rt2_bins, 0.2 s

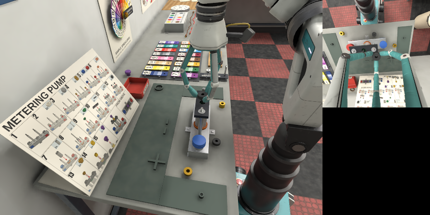R 301 105 216, 0 0 -100, 44 90 1, 24, tips 0 -18 199, 16 10 199, -16 10 199. Base. Camera 236 533 550, 31 -68 -66, -93 -36 -7

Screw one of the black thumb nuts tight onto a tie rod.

0 127 123 130 128 128 141 242 128 128 128 128 128 128 128 128 128 128 128 128
